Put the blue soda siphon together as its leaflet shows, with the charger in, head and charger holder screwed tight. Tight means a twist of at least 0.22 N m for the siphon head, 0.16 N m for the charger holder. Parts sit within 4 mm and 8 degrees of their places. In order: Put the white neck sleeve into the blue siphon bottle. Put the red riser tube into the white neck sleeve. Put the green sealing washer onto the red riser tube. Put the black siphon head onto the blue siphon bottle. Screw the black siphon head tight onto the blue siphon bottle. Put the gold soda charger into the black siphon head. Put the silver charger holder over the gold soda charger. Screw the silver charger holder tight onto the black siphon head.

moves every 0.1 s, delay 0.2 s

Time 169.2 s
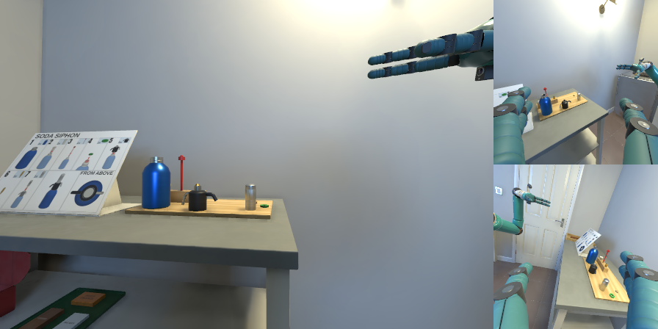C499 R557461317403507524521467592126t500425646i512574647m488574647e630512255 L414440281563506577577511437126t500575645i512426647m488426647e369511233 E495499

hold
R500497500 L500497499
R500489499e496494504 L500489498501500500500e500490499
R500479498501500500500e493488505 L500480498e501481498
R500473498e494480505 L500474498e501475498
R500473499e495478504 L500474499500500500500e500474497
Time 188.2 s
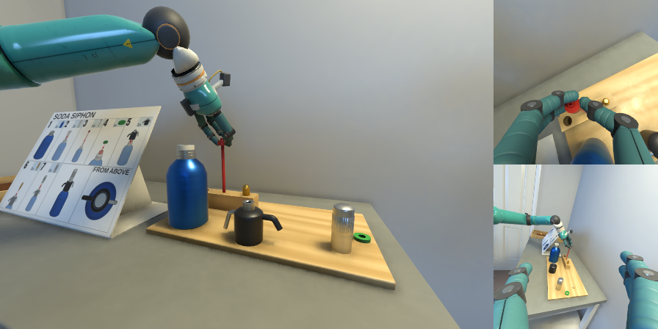C509 R593455285424507565559467573126t500425646i512574647m488574647e627509200 L487498373532574560568527431008t500513644i512496642m488480647e402475312 E523508

L494459491499495500500t500484493i500502500m500525490
L491457487500494500500
L489456484500493500500
L487457482500493500500
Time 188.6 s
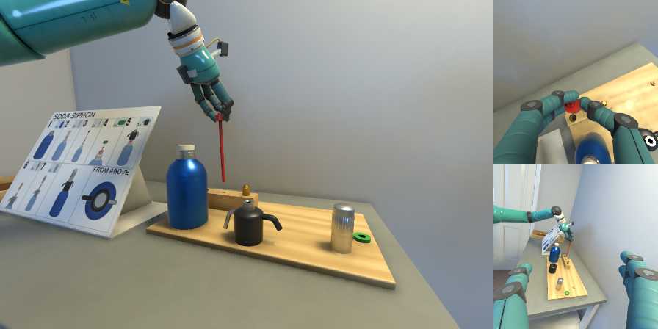C509 R593455285424507565559467573126t500425646i512574647m488574647e627509200 L485481371529574561570526434007t500513644i512496642m488480647e404468313 E523508

L485459479500493500500
L482462476500493500500
L480470474500493500500t500486494i500501500e491479491
L480484473500493500500m500524491e484479486
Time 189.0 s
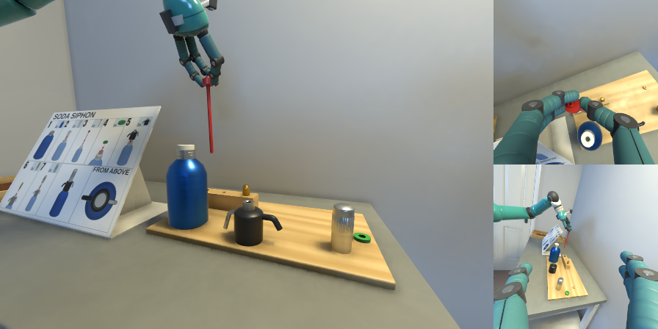C509 R593455285424507565559467573126t500425646i512574647m488574647e627509200 L481465365524574563576526441007t500513644i512497642m488480647e404459312 E523508

L484497478500494500500i500500499e483487486
L491507488500496500500t500486494i500499500m500522491e490496492
L497508496499498500500t500487495m500521492e495501497
L500505499m500522491e498501499
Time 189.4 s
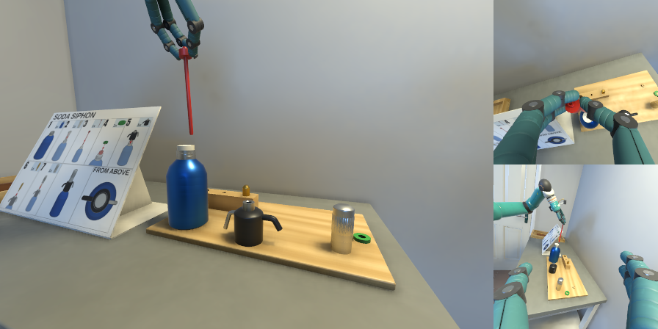C509 R593455285424507565559467573126t500425646i512574647m488574647e627509200 L472455352517573566582526450007t500513644i512497642m488481647e398451307 E523508

Lt500488495
Li500499501m500520492
Lt500489495i500498501m500519493
L501501500500500501500
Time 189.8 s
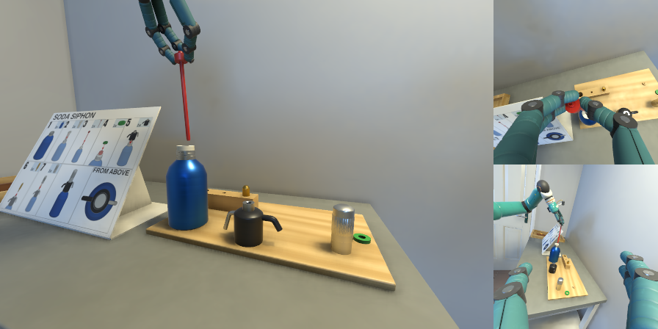C509 R593455285424507565559467573126t500425646i512574647m488574647e627509200 L471457351516574566583526451008t500514645i512496642m488480647e397452306 E523508

L502504500500500503500t500490496
L502507499500500504500m500520492
L501509499500500503500
L500511499
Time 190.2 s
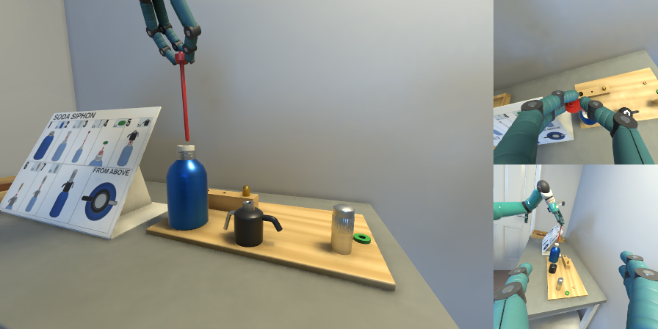C509 R593455285424507565559467573126t500425646i512574647m488574647e627509200 L471458351514574566583528451008t500514645i512496643m488480647e398452307 E523508

L500513500500500501500
L500516500
L500521500
L500526500
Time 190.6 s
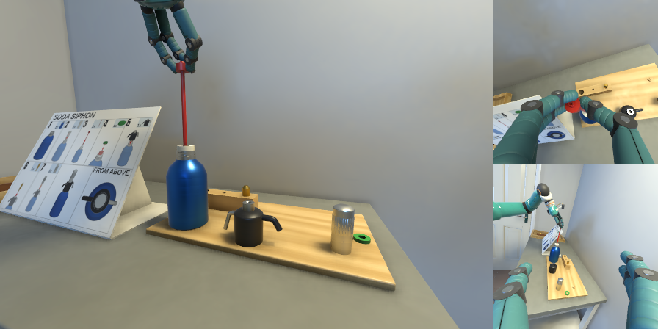C509 R593455285424507565559467573126t500425646i512574647m488574647e627509200 L471463351512574566582530451009t500514645i512495643m488481647e398453307 E523508

L500530500
L500532500
L500532500
L500531500
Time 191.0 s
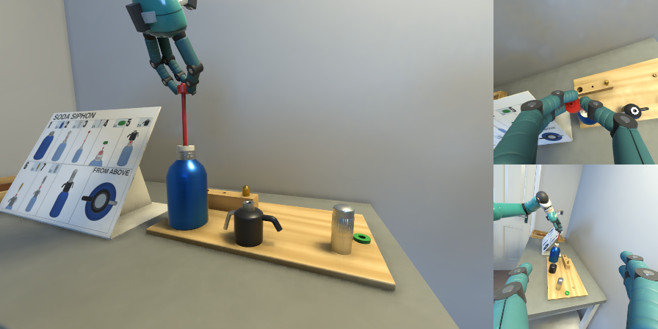C509 R593455285424507565559467573126t500425646i512574647m488574647e627509200 L472474351512574566582530451009t500514645i512495643m488481647e395456305 E523508

L499531500
L500528500
L500521500
L500515499
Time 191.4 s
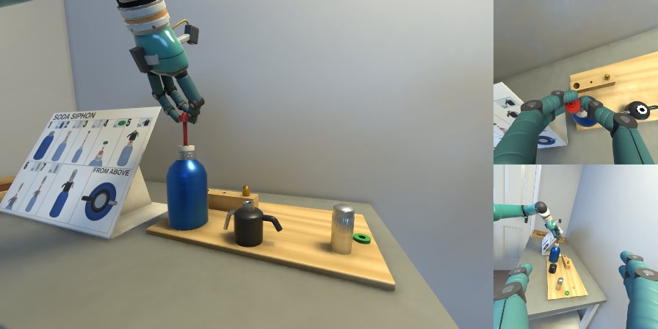C509 R593455285424507565559467573126t500425646i512574647m488574647e627509200 L471487351512574566582530451009t500514645i512495643m488481647e392461304 E523508

L500510500
L500508500
L500507500
L500505500
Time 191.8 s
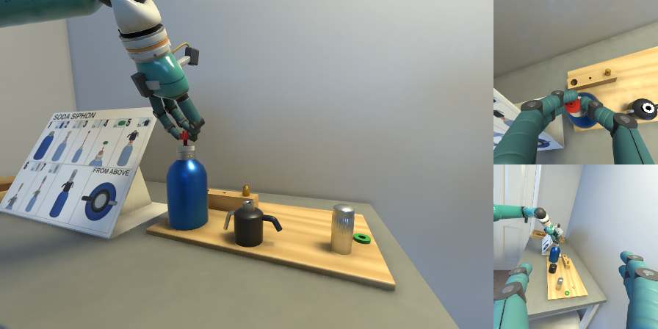C509 R593455285424507565559467573126t500425646i512574647m488574647e627509200 L471495351512574566582530451009t500514645i512495643m488481647e391463303 E523508

L500502500
Lt500491497
hold
hold
